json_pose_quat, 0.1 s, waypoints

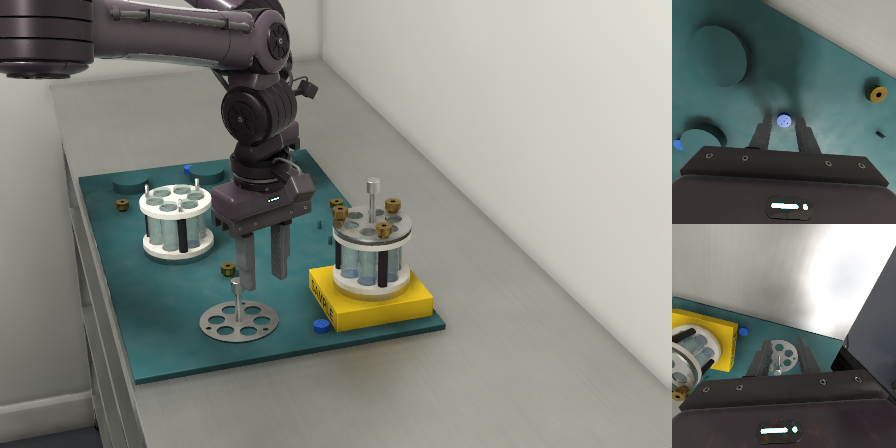R 450 -334 132, -1 0 -100, -94 -34 1, 35. L 587 140 29, 0 0 -100, 33 -95 0, 33. Base. Camera 173 -1420 748, 29 85 -44, 95 -32 0
{"right": {"position": [0.450, -0.334, 0.132], "rotation": [0.002, 0.819, -0.574, -0.003], "gripper": 0.035}, "left": {"position": [0.587, 0.140, 0.029], "rotation": [0.000, 0.986, 0.166, 0.000], "gripper": 0.033}, "base": [0.000, 0.000, 0.000]}

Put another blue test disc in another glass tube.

{"right": {"rotation": [0.003, 0.817, -0.576, -0.001]}, "left": {"position": [0.587, 0.139, 0.026], "rotation": [-0.004, 0.985, 0.170, 0.000]}}
